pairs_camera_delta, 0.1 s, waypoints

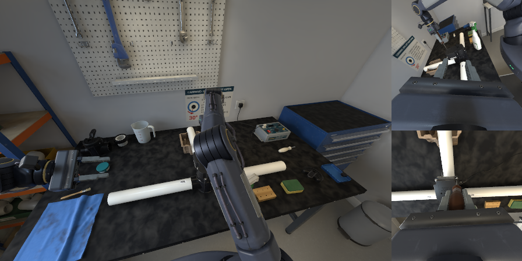R 75 23 739, -1 79 62, 97 -15 20, 27. L -301 122 453, 89 3 46, 17 90 -39, 42. Base. Camera 745, 0 -80 -60

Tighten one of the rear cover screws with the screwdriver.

R: position x=+0 y=+10 z=+6 rotation rx=-1.1 ry=+3.0 rz=+2.3 grip=-27 | L: position x=+1 y=+0 z=+0 rotation rx=-0.8 ry=-0.5 rz=-0.1 | base forward=-1 left=+0 turn_left=+0.0
